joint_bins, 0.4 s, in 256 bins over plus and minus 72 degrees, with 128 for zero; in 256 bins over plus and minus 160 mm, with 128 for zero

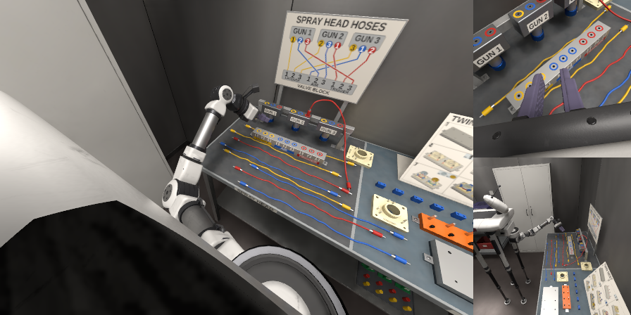R joints -76 64 53 91 86 80 28, 795 252 199, 63 -52 -58, -57 -81 10, 22. Torso joints 666. Base. Camera 236 42 596, 56 36 -75, 53 -85 0

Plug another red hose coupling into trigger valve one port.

133 140 134 140 129 137 90 52 128 128 128 128
